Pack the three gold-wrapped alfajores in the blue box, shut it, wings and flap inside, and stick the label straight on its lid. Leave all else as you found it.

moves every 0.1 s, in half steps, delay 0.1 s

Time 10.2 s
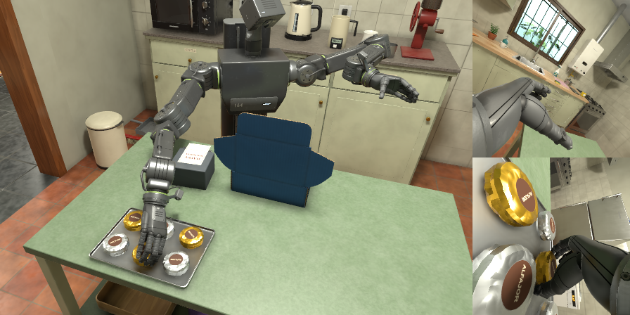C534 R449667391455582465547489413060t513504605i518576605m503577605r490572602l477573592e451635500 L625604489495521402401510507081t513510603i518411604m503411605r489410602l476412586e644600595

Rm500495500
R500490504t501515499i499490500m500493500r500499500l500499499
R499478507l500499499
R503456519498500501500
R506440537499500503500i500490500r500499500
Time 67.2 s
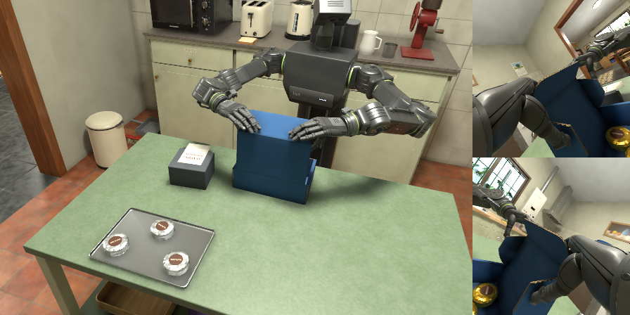C534 R514622464550575456538436433081t514491602i518588605m504589605r490590603l476588586e495627567 L550622452434575496571564529081t512508602i518411604m503410605r489410602l476412586e652629500

R518506536491488518500 L505506540484512490500
R519514546478486514500t499502501 L511514548476514501500
R520522552470482511500t503501501 L513522552469518509500
R519528553467480510500t502501501e469560541 L514528553465520511500t502498500
R518534552465478511500 L513532552465520511500
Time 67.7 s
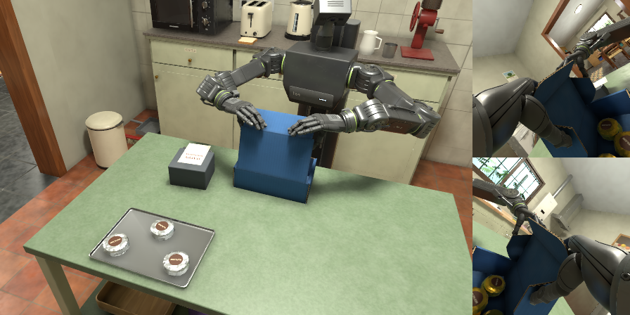C534 R517625472546574451551433447081t514491602i517589604m504589605r490590603l476588586e489635574 L552626460433574489573568510081t513509603i517410604m503410605r489410602l476412586e658633502

R519538549468478512500 L512538550467522510500
R517542545469478514500t498502500i501501499 L511542546468522508500e519546515
R510542542475480513500t502502500 L517542541472520503500
R502540542487486514500t501502500 L524538533482514496500i501502501
R488534542503494514500t501502501 L536532526494506488500
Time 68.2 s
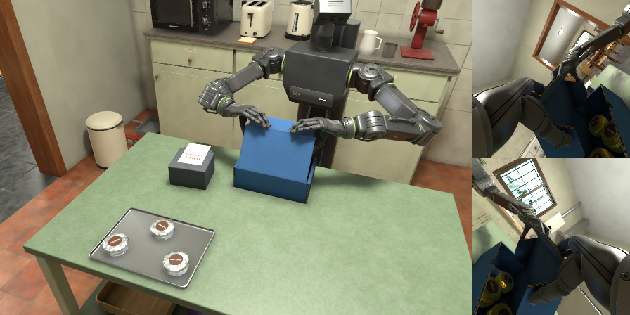C534 R520633481546568443564430468081t514491602i517589604m504589605r490590603l476588586e486645580 L555633469428568484570570486081t514508603i518409604m503410605r489410602l476412586e664641506

R473526543518502513500t498502501 L548524518505498479500t500499500
R465522545528508510500t502502500 L553522515514492475500i500503501
R465526545531510511500t500498501 L553524515517490473500t499501501i500503501
R471528540525510509500t499497500i500499500 L546528515515490477500t499503501i500503501
R480526531520508508500t500497500 L534526514510492481500t499503500
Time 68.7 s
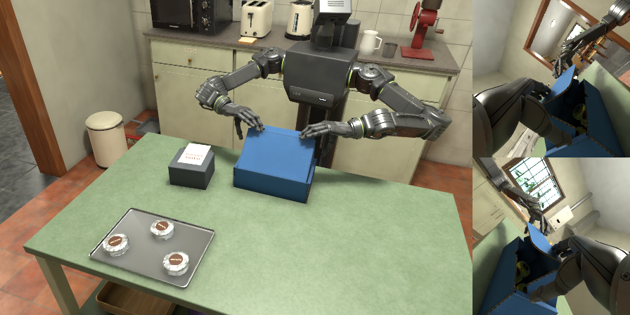C534 R514639490538579452567441456081t514491604i519590604m503590605r490590603l476588586e480644588 L565639472440579486580559493081t513509604i519410604m503410605r489410602l476412586e673636509

R487518523t499498499 L522520511507494487500i499504501
R493512513508502503500t499499500i499499500
hold
hold
Ri498500500 Li498503501
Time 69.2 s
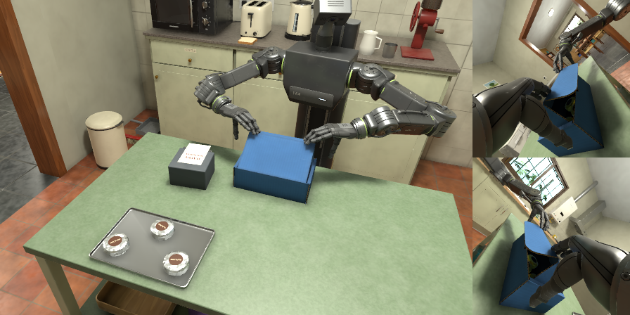C534 R513642493536583456567445451081t513489603i519589604m504590605r490590603l476588586e478643591 L568642473445582487583555497081t513510603i519411604m503410605r489410602l476412586e675635510

hold
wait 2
Ri499499500
hold
hold
Li499504501
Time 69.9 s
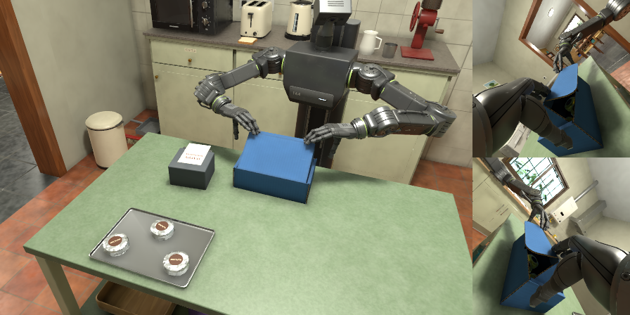C534 R513642493536583457567445451081t513490603i518588604m504590605r490590603l476588586e478643591 L568642473445583487583555497081t513510603i517411604m503410605r489410602l476412586e675635510

Li499505501
Li499505501
Ri499501499 Li499506501
Ri499502499 Li499508502
Ri499502498 Li499509503
Ri499503498 Li499510503
Ri500504498 Li499507501
Ri500504498
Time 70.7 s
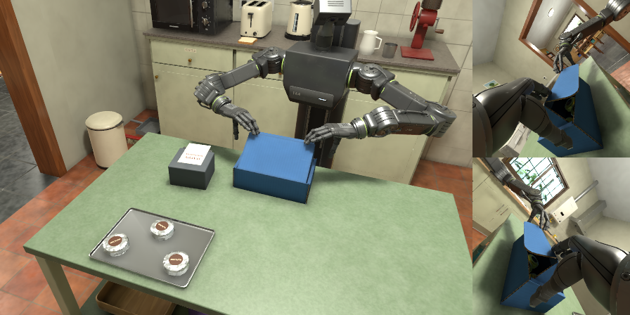C534 R512642493536583457567445451081t513490603i517588605m504590605r490590603l476588586e478643591 L568642474445582487583555497081t513510603i517416606m503410605r489410602l476412586e675635510

Ri501503499 Li500503500
Ri501501500
hold
Li499504501
Li499505501
hold
hold
Li500506501
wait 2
R499488498501502502500t500501500i500499500m500498500r500499500l500499500 L503490496501500497500
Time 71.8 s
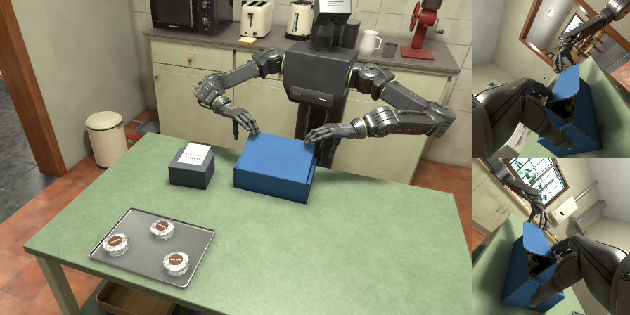C534 R512642493536583457567445451081t513490603i518589604m504590605r490590603l476588586e478643591 L568642473445582487583555497081t513510603i518418606m503410605r489410602l476412586e675635510

R495474496t500506501i500494501m500493500r500493500l500495503e499476489 L503476489i499506501
R490448485504504503500t500511501i500489501m500488500r500488500l500492504 L503450476503500494500
R487424475506506503500t500515501i500486501m500487501r500490499 L499430460505498493500
R494402467508510503500t500513500i500488500m500488500r500490499l501492503 L492418437506496490500e436460463
R509388466509514500500t500510500i500496500m500497500r500494500l500494502 L484422416505496488500e418454459
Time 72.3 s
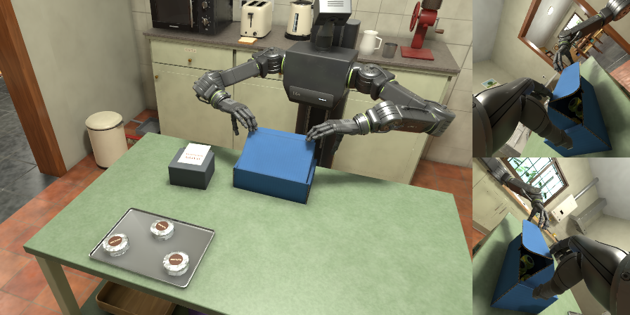C534 R511635490534584458567447448064t513501605i518577606m504578605r490579602l476580590e478637588 L568636470447584489585553498081t513510603i517422607m503410605r489410602l476412586e672633508

R535388468507522496500t500501500m500499500r500498500l500494501 L475452400505494488500i500499500
R560398471505530493500t500504500i500499500m500499500r500497500 L469490392506494486500i501490498
R579420475503538492500t501518497i500490499m500494499l500498500 L468536395508492485500i501488498
R589444476500544491500t499500500i500499500m500498500e506446495 L468572404508492485500
R593470479498548492500t500494500i500501500m500499500e508450494 L468600422507490483500i500496499
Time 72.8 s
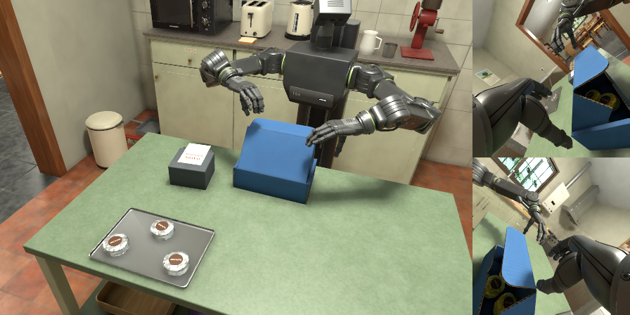C534 R520613482528586457554449433038t513518604i518567605m504570605r490571602l477572591e482621580 L563630447457590492590544504081t513510603i518413605m503410605r489410602l476412586e649626500

R590488483496548493500 L468616442507490483500
R587502484497548495500t500496500 L467622475505492484500
R582508484495548496500 L464618501504494487500
R579512486496548497500 L471596517503494489500
R572512487496546497500 L478568523e499524503
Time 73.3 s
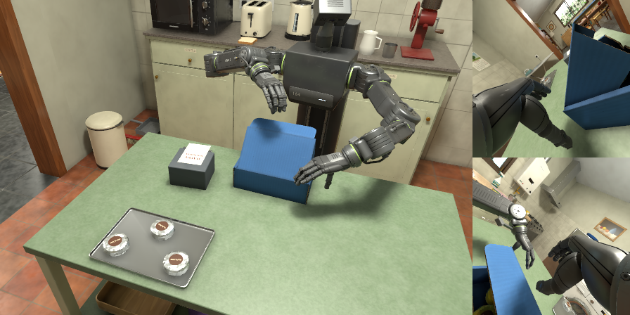C534 R535612478516585450529447420049t513509604i518570605m504570605r490571602l477572591e485614578 L557651439466594495593534510081t513510603i518411604m503410605r489410602l476412586e638631499

R555510489498536496500 L487538518
R539506493498526496500
R521504498499516498500
hold
hold
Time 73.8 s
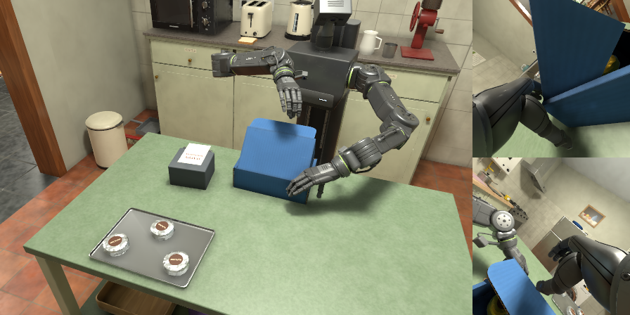C534 R546614475505584446508446416049t513508604i518570605m504570605r490571602l477572591e492611571 L554660441469595496594531512081t513510603i518411604m503410605r489410602l476412586e639634499

hold
hold
R501510506t500497500i500503500m500503500r500503500l500503500 L501498506
R504524512 L503498510
R506542515 L504498512
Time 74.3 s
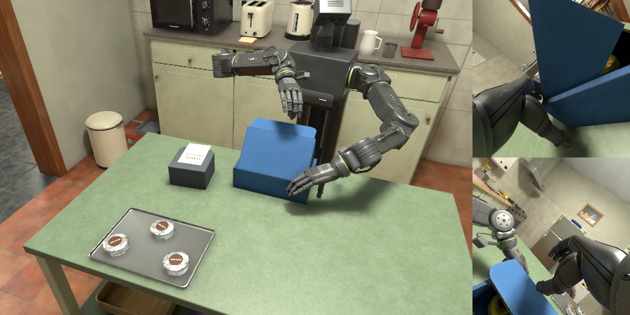C534 R547615475504584446506446416052t513507604i518572605m504572605r490573602l477574591e492611571 L554660442469595496594531512081t513510603i518411604m503410605r489410602l476412586e639634499

R506552515502500499500 L503498514
R503558510506500499500
R500558504510500502500 L502498508
R497556495514500502500e505514493
R496554484517500502500e513510486 Li501500500
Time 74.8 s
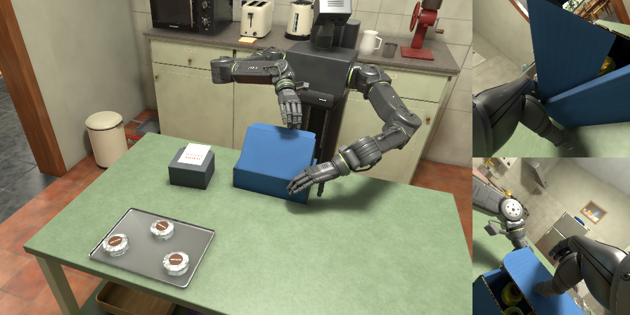C534 R547626477504586449507449414055t513506604i518573605m504573605r490574602l477575591e491617571 L555660443469595496594531512081t513510603i517411604m503410605r489410602l476412586e641635499

R492550475517500502500e517504485 L500498504
R492546471516500501500
R490540472512500501500 Li502501500
R492536475509500500500t498502500
R495538487t497503500
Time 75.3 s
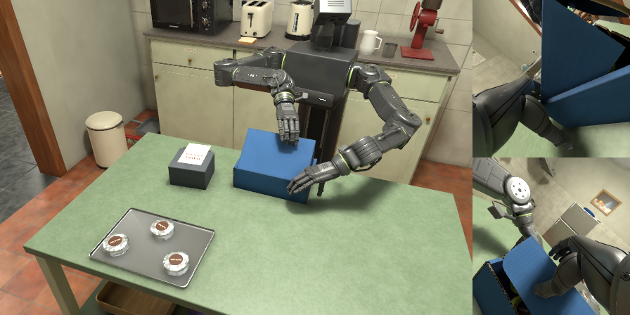C534 R546636472503591459507459409058t514503604i518573605m504573605r490574602l477575591e494618568 L555660443469595496594531513081t513510603i517411604m503410605r489410602l476412586e641635499

R498540496505500502500t497504501
R501540506510500502500t497505501
R505536513517500502500t497506501
R507530517522500502500t496506500 L501494502i503500500
R507518521522500502500t496506500 L501486502i503499500
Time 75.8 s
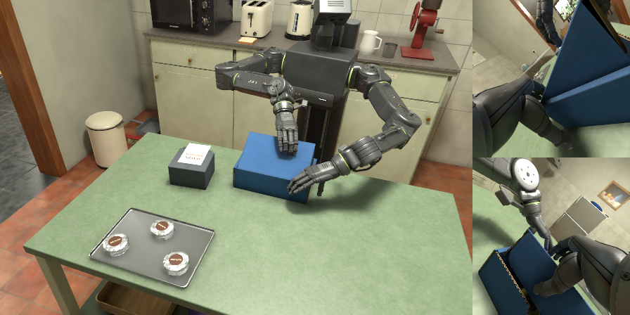C534 R546644472503594467507467406057t513504605i518574605m504573605r490574602l477575591e495621567 L555660443469595496594531513081t513510603i517412604m503410605r489410602l476412586e641635499

R501498533t499507500i500494500m500498500r500495500l500496500 L501464502
R492478545504498500500t500507500m500496500r500494500l500494500 L501444506498502501500
R474462567490498498500t502504500m500495500e448488547 L511434530495502503500i499499499
R455458587478498498500t501505500i500494500m500496500r500495500l500496500e422498576 L523436558490504507500
R437460600470500498500t500496500i500503500m500502500r500505500l500506500e411508598 L534448588488504508500i498499500
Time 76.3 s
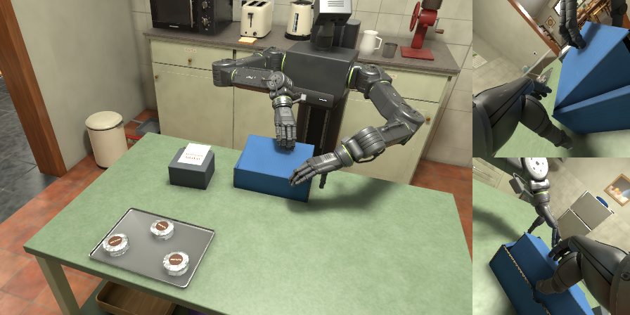C534 R544641480502596471507471405048t513509605i517569605m503571605r490568602l477569591e492619569 L556652445468595494594532512081t513510603i519412605m503410605r489410602l476412586e642632499

R432466603465500498500 L542462602488506511500
R440474588470500498500 L537474593491506509500
R454482567476500497500 L528482571493506508500
R471490540 L516490544497504504500
hold
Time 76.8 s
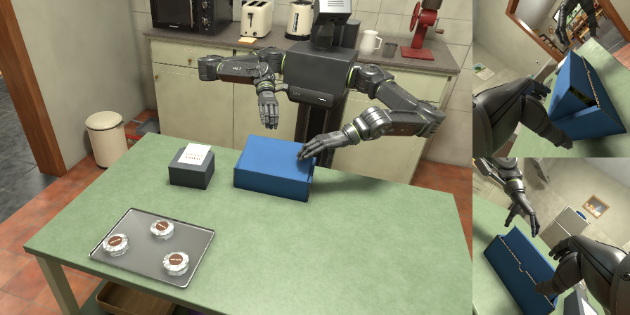C534 R532635498504587450506450413055t513505605i517573605m503573605r490573602l477576591e475623592 L563644462462592488592539506081t513510603i518411604m503410605r489410602l476412586e663632504

hold
R500500504
hold
hold
hold
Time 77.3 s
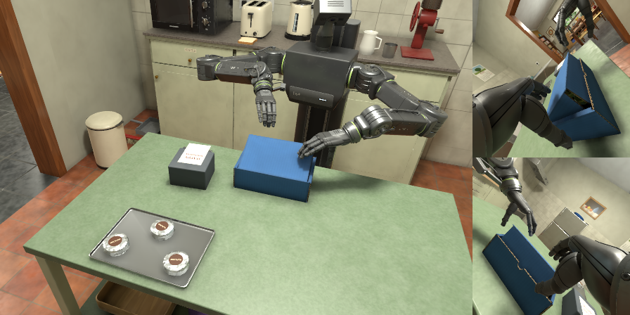C534 R532635499504587450506450414055t513505605i517573605m503573605r490573602l477576591e475623593 L563644463462592488592539505081t513510603i518411604m503410605r489410602l476412586e664632504

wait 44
Ri500502500m500501500
Rt500495500i501506501m500504501r500492499l500497501
Rt500490500i502509501m501509501r500473489l502480500
Rt500486499i502512499m502513500r501463469l506460486
Rt500489498i501510498m502512499r502473462l505462465
Rr501489468l501481463
hold
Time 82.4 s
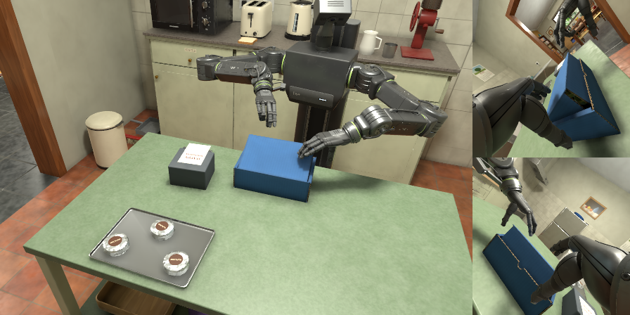C534 R532635499504587450506450414081t513492604i519587605m505586606r491536572l481534576e475623593 L563644463462592488592539505081t513510603i518411604m503410605r489410602l476412586e663632504

Rl501501492
Rl500501497
Rr500500499l500501497
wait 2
R486502503496502500500t500510501i500492501m500494500 L502500508
R471506504491504500500t500516501i500486501m500488500 L503502514500498500500
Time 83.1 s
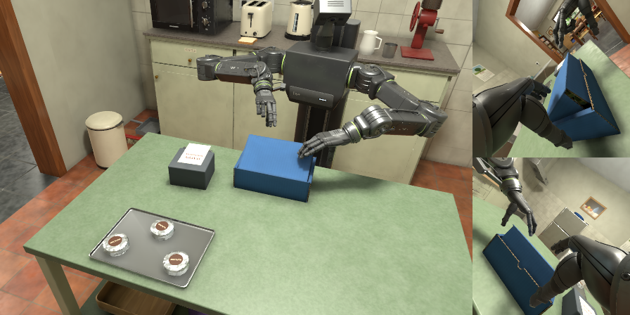C534 R532635499504587450506450414081t513489603i519589604m506589605r491534556l482533551e475623593 L563644463462592488592539505081t513510603i518411604m503410605r489410602l476412586e663632504

R441514508483508502500t500515501i501487500m500488500 L506506524500496500500
R416520512476512501500t500513500i501489500m500488500 L507508530500494500500
R395530514470514502500t500513500i500488500m500488500 L506516533500494500500
R383534513467516501500t500513500i500487500m500488500e477554586 L505524531e522502511
R377540510465518502500t500510500i500488500m500488500e485558584 L506532524500496500500e517500507
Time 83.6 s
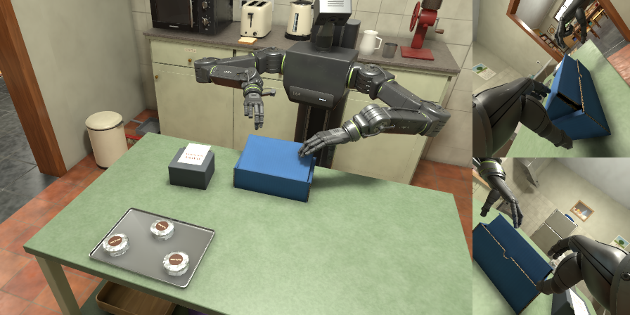C534 R517639500499578438501438422042t513513605i520567605m505569605r491534556l482533550e470632606 L565646468462592487592539508081t513510603i517410604m503410605r489410602l476412586e668632506

R376542508463518503500t500503500i500495500m500493500e493562578 L506540520e512506505
R376544508463520503500t500503500i500497500m500495500e500570570 L503542514i502503501
R376546508463520503500t500503499i500497499e510578558 L501540511i502504502
R382546507465518502500t501516496i499491498m500493498r500500498l501500498e516580548 L502530508i502505502
R390544505468516503500t500503500i500499500m500498500r501500500l501500500e522580534
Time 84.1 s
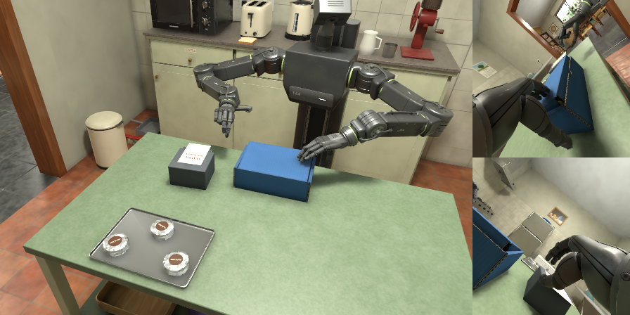C534 R491647501489560421493420441023t513522604i520557605m505559605r491534555l482533550e470646620 L565654471462591486591540510081t513510603i517409603m503410605r489410602l476412586e671633507

R412536505474514502500t501510497i499495499m500494498r500500499l500500499 L502496504
R437526504480510501500t499492502i500504501m500502501r500500501l500500501 L501478502i502504501
R465516502 L501468502m501502500
R485506501494504501500 L501468502i500500501m500501500
L501478502i499497499
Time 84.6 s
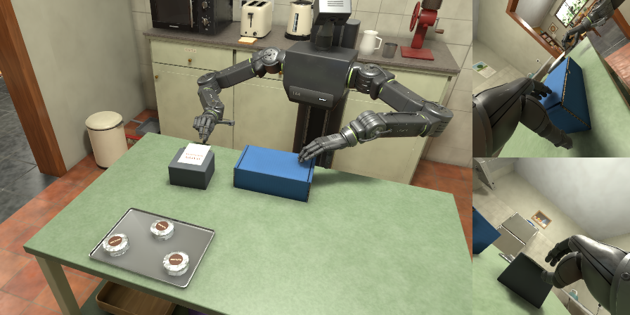C534 R476653501482547414490412454021t512523604i520557605m505557605r492534555l482533550e474656624 L565652471462592487591539510081t513510603i519414605m504411605r489410602l476412586e670633507

Lm500499500
hold
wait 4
L503500501
R504498503
hold
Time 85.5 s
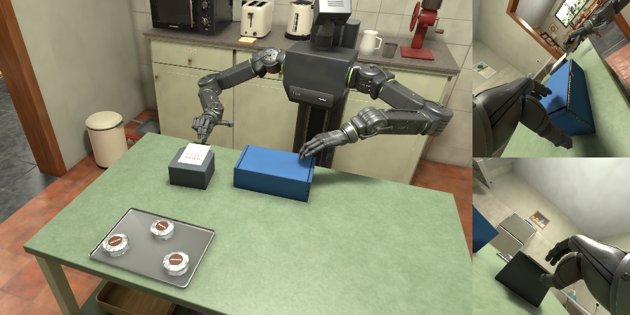C534 R475652501481547414490412454024t512521605i520557605m505557605r492534555l482533550e474656624 L565650471462592487591539509081t513510603i518414605m504410605r489410602l476412586e670632507

hold
L501498502
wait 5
Li500496499
Lt516490502i500490496m500497500r500499500
Lt541466497i502482491m500489498r499493497l499498499
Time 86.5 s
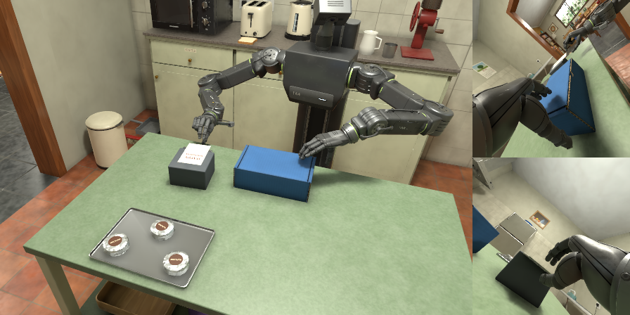C534 R475652501481547414490412454024t512521605i520557605m505557605r492534555l482533550e474656624 L566650471462592487591539509081t513510603i518412605m504410605r489410602l476412586e670632507

Lt549441482i504474482m500474491r498487494l496495497
Lt528427465i504477482m500469484r497476486l493490492
Lt492434463m500476484r497480487l492489490
Lt483461476i501494494m500489491r498485488l494490489
Lt485482488i500498497m500495495r499492492
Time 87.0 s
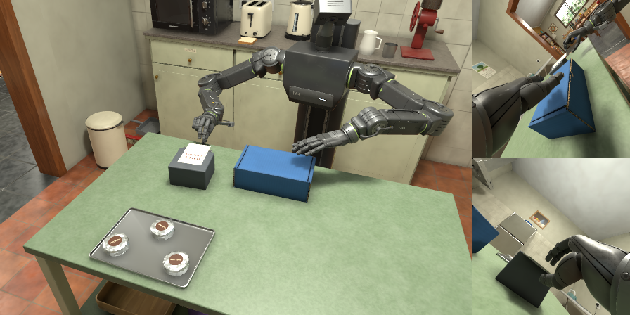C534 R475652501481547414490412454024t512521605i520557605m505557605r492534555l482533550e474656624 L566650471462592487591539509033t558423570i522381584m503374589r486384588l469402578e670632507

Lt494494496i500499498
R499500498 Lt496497499i500500499
R497500490 Lt498499501i500501500
R496498479 Lt499499500i500498497
R494498467
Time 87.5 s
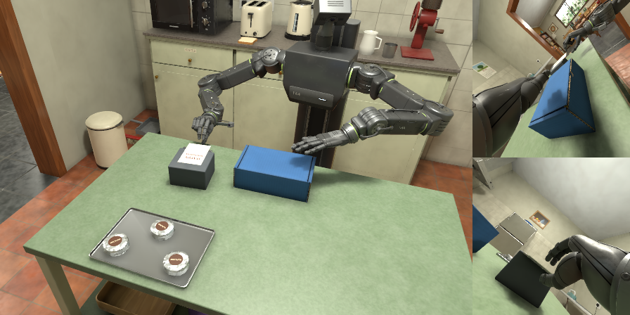C534 R475653499481547413490412454024t512521605i520557605m505557605r492534555l482533550e474657622 L566650471462592487591539509023t547413563i522383586m503371586r485378582l467399574e670632507

R493498461 Lt501500500
R494498463
R495498473
R497496486
R499498494 Lt499499500
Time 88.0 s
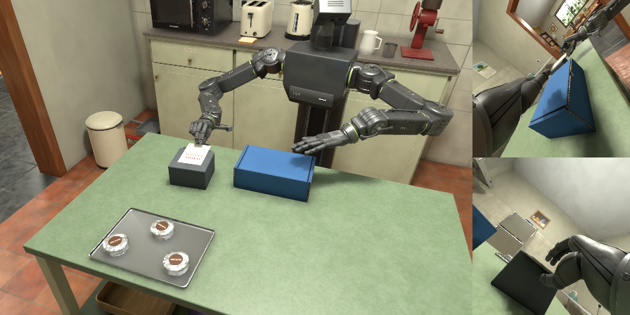C534 R474653493481547414490412454024t512521605i520557605m505557605r492534555l482533550e475658616 L566650471462592487591539509024t548413563i522382585m503371586r485378582l467398574e670632507

hold
hold
Lt499500500
Rt501502500
Rt501507500i500496500m500495500
hold
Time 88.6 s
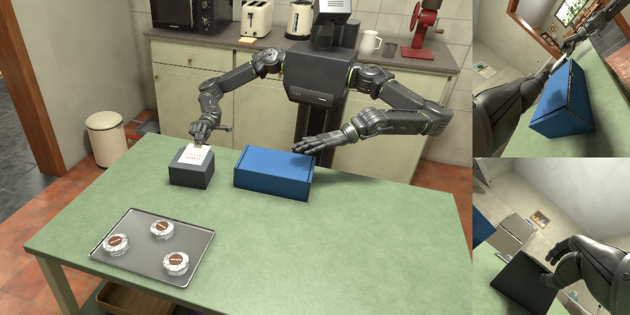C534 R473653492481547414490412454021t513523605i520556605m505556605r492534555l482533550e475658615 L566650471462592487591539509023t546413562i522382585m503371586r485378582l467398573e670632507

Rt500506500i500495500m500495500
Rt500505500i500495500m500495500 Li500501500
Rt500505500i500495500m500495500 Li501498497
Rt500505500i500495500m500495500 Ll500500499
Rt500505500i500495500m500495500
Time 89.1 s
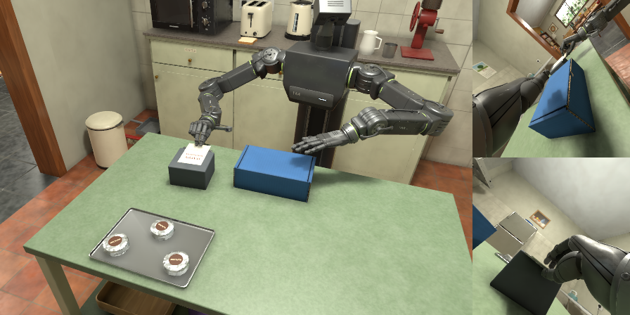C534 R473653492481547414490412454005t513531605i520549605m505548605r492534555l482533550e475658615 L566650471462592487591539509023t546413562i522383586m503371586r485378582l467398573e670632507

Rt500505500i500495500m500495500 Li500497496
R501496502t500503500i500495500m500499500 L502500499500502500500l500500499
R500492500t500508497i499497499m499496498r500500499l500500499 L504502495501504502500l499497497
R499484498t501515494i498494497m499493496r500500498l500500498 L509506491503506501500
R500474496t502519491i498492496m499491495r500500497l501500498 L514508484504510503500
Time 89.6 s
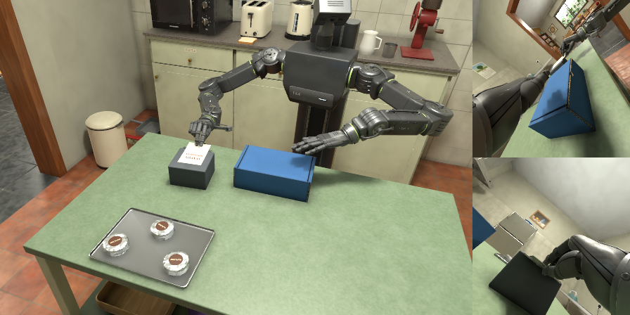C534 R473652492481546413490411455000t513535605i520545606m505546606r492534555l482533550e475658615 L566650470462591487591540508023t546413562i522382585m503371586r485378582l467399574e670632507

R499462494t502517492i498492496l501500498 L519512476506514503500
R499452489i498490496m499490495r500500498l501500498 L523516470508518507500l500500499
R499438489t502516493r500500498e485452481 L525516469508518507500
R498430488r500500498l500500498 L525516469508516507500
R510426488 L521512476507512505500l501500500
